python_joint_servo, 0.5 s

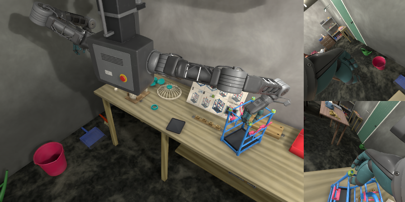R joints 51 104 -79 78 -65 102 15, 188 -691 297, 0 -1 -100, -71 71 0, 29, tips 15 25 124, 23 69 125, 6 69 125, -10 40 66. L joints 43 144 -54 140 108 -101 166, 113 522 453, -1 1 -100, 95 -30 -1, 26, tips 15 -26 124, 24 -68 126, 6 -67 125, -10 -40 66. Torso joints 515. Base. Camera -733 -682 1078, 64 44 -63, 55 -84 -3
right.servo_j([0.891, 1.824, -1.373, 1.358, -1.133, 1.782, 0.263])
right.gripper.move(0.029)
right.move_thumb(0.015, 0.025, 0.124)
right.move_index(0.023, 0.069, 0.125)
right.move_middle(0.006, 0.069, 0.125)
right.move_ring(-0.010, 0.040, 0.066)
left.servo_j([0.742, 2.521, -0.941, 2.448, 1.883, -1.761, 2.892])
left.gripper.move(0.026)
left.move_thumb(0.015, -0.026, 0.124)
left.move_index(0.024, -0.068, 0.126)
left.move_middle(0.006, -0.067, 0.125)
left.move_ring(-0.010, -0.040, 0.066)
torso.move(0.515)
base.move(0.000, 0.000, 0.000)

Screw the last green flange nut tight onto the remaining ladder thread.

right.servo_j([0.841, 1.935, -1.337, 1.781, -1.694, 1.663, -0.419])
left.servo_j([0.741, 2.519, -0.945, 2.449, 1.880, -1.757, 2.895])
left.gripper.move(0.027)
left.move_thumb(0.015, -0.025, 0.124)
left.move_middle(0.006, -0.068, 0.125)
left.move_ring(-0.010, -0.041, 0.065)
torso.move(0.516)
